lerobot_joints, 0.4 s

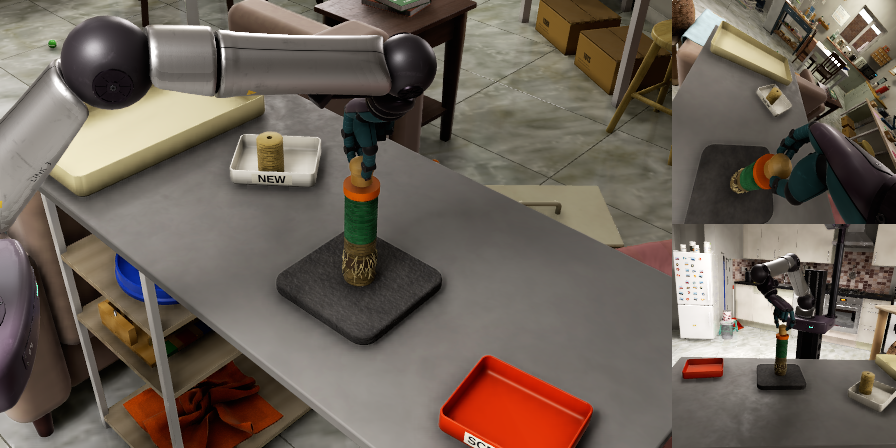R joints 3 47 9 52 30 82 -94, 645 121 247, 0 0 -100, -5 100 0, 31, tips 16 24 124, 23 70 125, 6 70 125, -10 42 56, -22 42 51. Torso joints 657. Base. Camera 371 -842 889, 19 78 -60, 97 -24 0
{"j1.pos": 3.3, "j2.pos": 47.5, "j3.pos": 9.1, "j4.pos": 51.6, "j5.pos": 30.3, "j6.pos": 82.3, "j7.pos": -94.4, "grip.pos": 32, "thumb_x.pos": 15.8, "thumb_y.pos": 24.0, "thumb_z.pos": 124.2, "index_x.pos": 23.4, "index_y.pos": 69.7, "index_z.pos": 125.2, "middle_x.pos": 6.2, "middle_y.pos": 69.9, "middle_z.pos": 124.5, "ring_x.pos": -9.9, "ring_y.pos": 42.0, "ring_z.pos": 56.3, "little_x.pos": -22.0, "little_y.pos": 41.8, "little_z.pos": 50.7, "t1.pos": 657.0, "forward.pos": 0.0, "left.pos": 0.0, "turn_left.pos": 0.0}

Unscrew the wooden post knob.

{"j1.pos": 0.7, "j2.pos": 38.5, "j3.pos": 3.2, "j4.pos": 66.6, "j5.pos": 35.7, "j6.pos": 63.7, "j7.pos": -79.9, "grip.pos": 39, "thumb_x.pos": 15.6, "thumb_y.pos": 20.2, "thumb_z.pos": 124.3, "index_x.pos": 23.8, "index_y.pos": 73.9, "index_z.pos": 125.2, "middle_x.pos": 6.3, "middle_y.pos": 74.2, "middle_z.pos": 124.8, "ring_x.pos": -9.9, "ring_y.pos": 41.2, "ring_z.pos": 56.3, "little_x.pos": -21.4, "little_y.pos": 41.9, "little_z.pos": 51.3, "t1.pos": 657.2, "forward.pos": 0.0, "left.pos": 0.1, "turn_left.pos": 0.0}
